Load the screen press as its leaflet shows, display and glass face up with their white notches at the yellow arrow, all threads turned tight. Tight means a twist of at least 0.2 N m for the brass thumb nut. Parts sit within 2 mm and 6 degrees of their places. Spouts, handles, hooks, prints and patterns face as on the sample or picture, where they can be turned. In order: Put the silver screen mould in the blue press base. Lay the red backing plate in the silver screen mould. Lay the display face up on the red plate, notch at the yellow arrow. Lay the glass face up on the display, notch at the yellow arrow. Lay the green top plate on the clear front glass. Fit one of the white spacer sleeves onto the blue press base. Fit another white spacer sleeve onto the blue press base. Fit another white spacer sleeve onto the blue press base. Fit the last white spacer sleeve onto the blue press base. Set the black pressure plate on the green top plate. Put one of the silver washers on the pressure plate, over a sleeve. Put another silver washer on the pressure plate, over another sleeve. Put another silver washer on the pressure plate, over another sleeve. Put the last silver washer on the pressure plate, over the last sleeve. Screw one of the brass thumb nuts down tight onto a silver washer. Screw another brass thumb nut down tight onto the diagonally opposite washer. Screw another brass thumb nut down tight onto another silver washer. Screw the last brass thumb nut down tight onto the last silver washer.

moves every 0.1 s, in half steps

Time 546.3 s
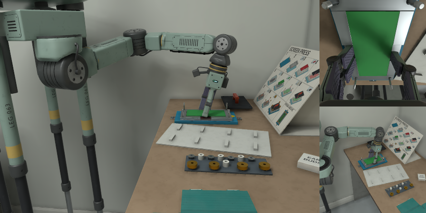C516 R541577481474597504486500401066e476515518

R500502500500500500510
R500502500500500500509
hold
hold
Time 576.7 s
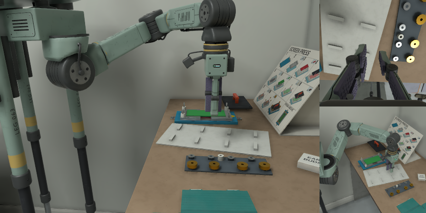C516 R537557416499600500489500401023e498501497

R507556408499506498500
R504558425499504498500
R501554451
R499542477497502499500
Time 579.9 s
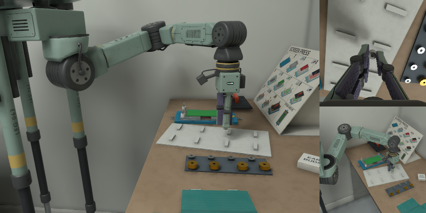C516 R547569427499600499497499400013e497509503

R536482609502486499500
R536484609502486499500
R536486609500488500500
R534490603500488500500
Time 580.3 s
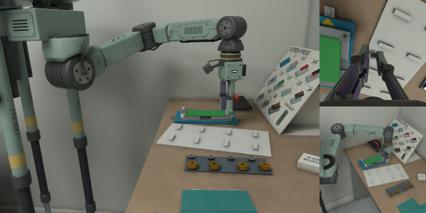C516 R555565452500600499507499400013e487509511

R528496587502488499500
R521502566503492501500
R514506541503496501500
R507508522502498499500
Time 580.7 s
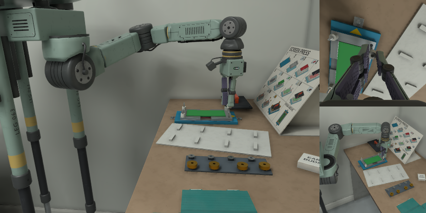C516 R560566467499600500514500401013e483510514

hold
hold
hold
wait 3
R500504500
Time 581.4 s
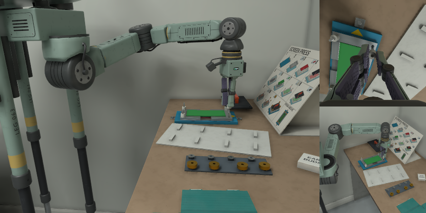C516 R560566467500600500514500401013e483510515

R500508500
R500510500
R500510500
R500510500
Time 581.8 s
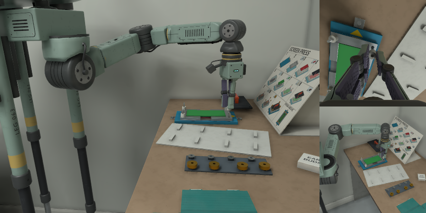C516 R560568467500600500514500401013e483511515

R500510500
R500510500
R500510500
R500510500
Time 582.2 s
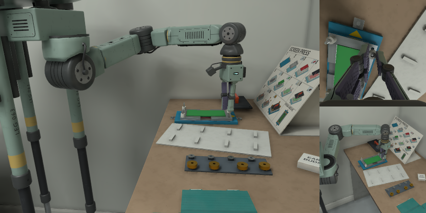C516 R560570467500600500514500401013e483513515

R500510500
R500510500
R500510500
R500510500
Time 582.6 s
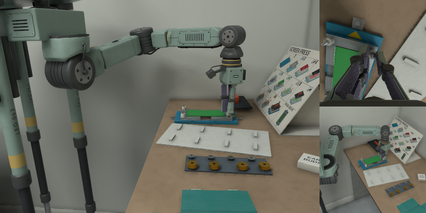C516 R560572467500600500514500401013e483514515

R500510500
R500510500
R500508500
R500504500
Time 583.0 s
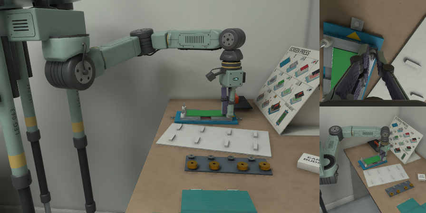C516 R560574467500600500514500401013e483515515

hold
hold
R500500500500500500510
R500500500500500500509
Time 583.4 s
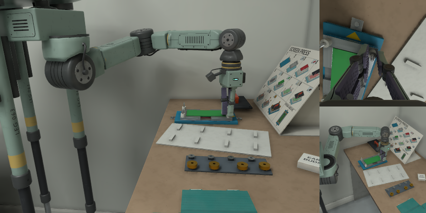C516 R560575467500600500514500401017e483515515

hold
hold
R500494500
R500484500
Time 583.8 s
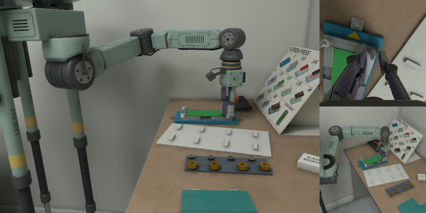C516 R560574467500600500514500401022e483514515

R499468503500498500500
R502450506500496500500
R508442519500486500500
R514442539500470500500
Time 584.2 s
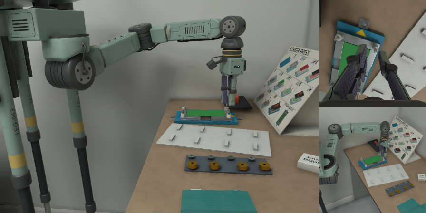C516 R561563470500600500522500402022e483510515

R524450564500454500510
R532466582500440500500
R536482592500432500500
R538492598500430500500
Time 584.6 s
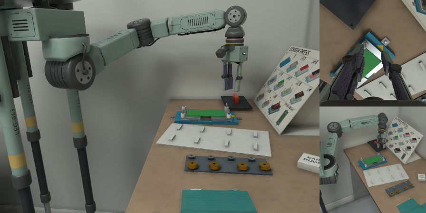C516 R568556489500600500563500423032e482506514

R538502602500428500500
R538512598502430499500
R538522595502434499500
R535528590502440499500
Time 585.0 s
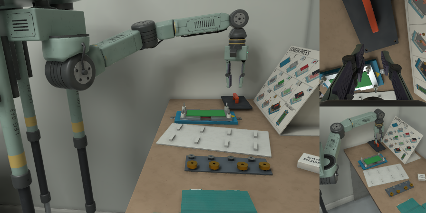C516 R576559510499600499593500464032e486508512

R531532581503448501500
R525534565503460501500
R518532541502476499500
R511528524503488498500
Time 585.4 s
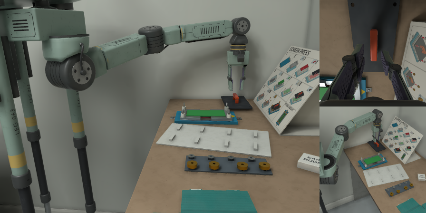C516 R581566522499600499599501490032e492513508

R505520511
hold
hold
hold
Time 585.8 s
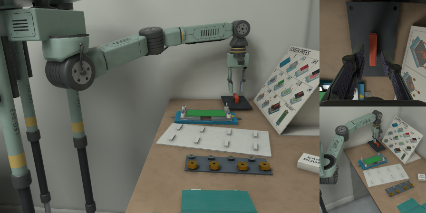C516 R581567523500600500599500490032e492514508

R500508500
R500518500
R499526498
R499530498
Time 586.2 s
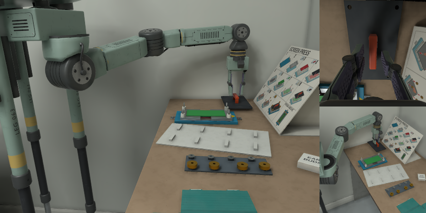C516 R581572523500600500599500490032e492515509

R500524500
R501514502
R500508500
R500506500
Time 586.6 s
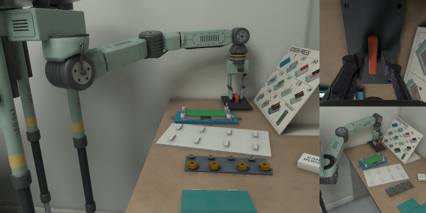C516 R581575523500600500599500490032e492517509

hold
hold
R500500500500500500475
hold
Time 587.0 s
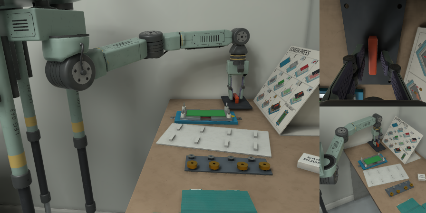C516 R581575523500600501599500490028e492517509

hold
hold
hold
hold
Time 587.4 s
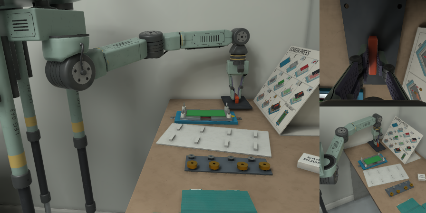C516 R581575523500600501599500490015e492517509

hold
hold
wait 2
R499486498
R498470497500496500500
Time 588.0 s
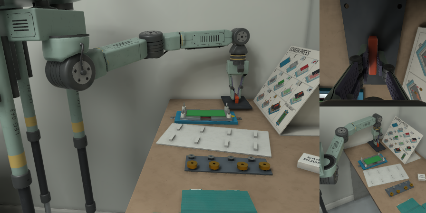C516 R581575523500600500599501490015e492517509

R489444488500488500500
R478424479499476498500
R463424460499460498500
R448434446500444500500e445444523
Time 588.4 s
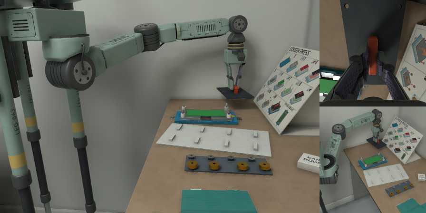C516 R576561518500600500600500509015e486509512

R444454439498440501500e446450520
R441466439498436501500e445456518
R441480439498436501500e450464515
R440490437498434501500e454480517
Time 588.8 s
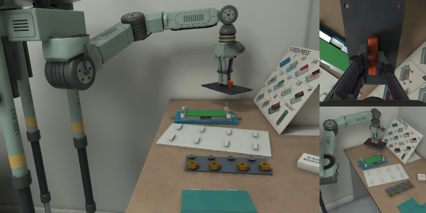C516 R565554507500600501588500548015e474499516

R440496437498436501500e458494519
R444500439498436501500e465506519
R443508437498434501500e467512520
R443516437498438501500e469502514
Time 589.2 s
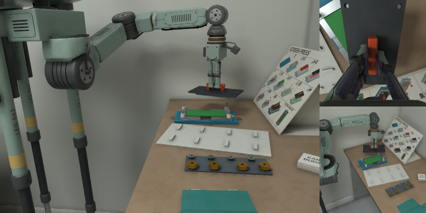C516 R551555492500600500549500587015e466499520

R446522442498442501500e477516516
R457526454500452500500e484524516
R472526470500468500500e491516508
R484520484498484501500e495506503
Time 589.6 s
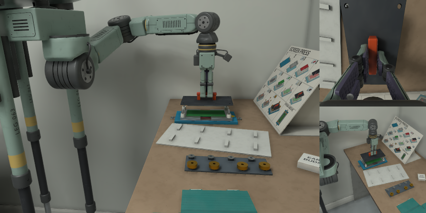C516 R542561482500600501515499599015e461502523

R494510495
hold
hold
hold
R500498500
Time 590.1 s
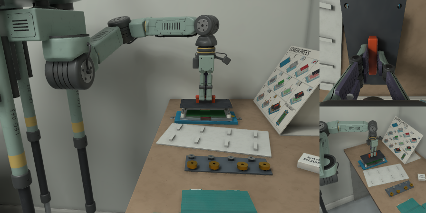C516 R541563481499600500513500599015e461503523

R502502499
R502506499
R500506500
R498506501
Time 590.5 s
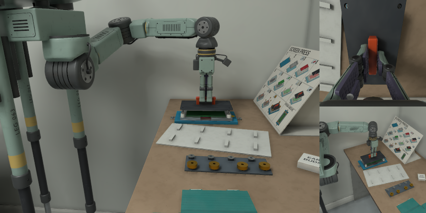C516 R541565481499600500513500599015e462504523

R498506501
R500506500
R500506500
R500506500
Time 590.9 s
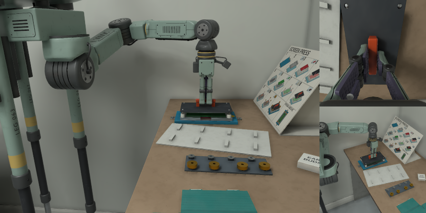C516 R541567481500600500513500599015e462505524

R499506498
R499506498
R500510500
R500504500
